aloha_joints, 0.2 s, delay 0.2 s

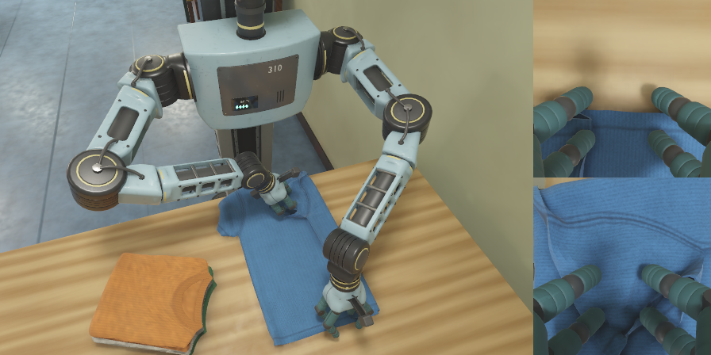R joints 88 33 -114 130 -110 43 -78, 280 30 834, -6 49 -87, 100 0 -7, 28, tips 19 -22 131, 19 22 131, -19 22 131, -19 -22 131. L joints 89 10 -111 65 -104 58 -27, 628 45 831, 40 0 -92, 0 -100 0, 41, tips 19 28 131, 19 -29 131, -19 -29 131, -19 29 131. Torso joints 661. Base. Camera 711 -173 1567, -57 19 -80, 30 95 1
[1.553, 0.182, -1.941, 1.135, -1.810, 1.006, -0.464, 0.37, 0.019, 0.028, 0.131, 0.019, -0.029, 0.131, -0.019, -0.029, 0.131, -0.019, 0.029, 0.131, 1.533, 0.581, -1.988, 2.264, -1.919, 0.748, -1.369, 0.25, 0.019, -0.022, 0.131, 0.019, 0.022, 0.131, -0.019, 0.022, 0.131, -0.019, -0.022, 0.131, 0.661, 0.000, 0.000, 0.000]

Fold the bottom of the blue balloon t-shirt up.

[1.570, 0.155, -1.936, 1.138, -1.823, 1.019, -0.432, 0.37, 0.019, 0.029, 0.131, 0.019, -0.029, 0.131, -0.019, -0.029, 0.131, -0.019, 0.029, 0.131, 1.585, 0.638, -1.989, 2.288, -1.781, 0.793, -1.465, 0.27, 0.019, -0.024, 0.131, 0.019, 0.024, 0.131, -0.019, 0.024, 0.131, -0.019, -0.024, 0.131, 0.661, 0.000, 0.000, 0.000]
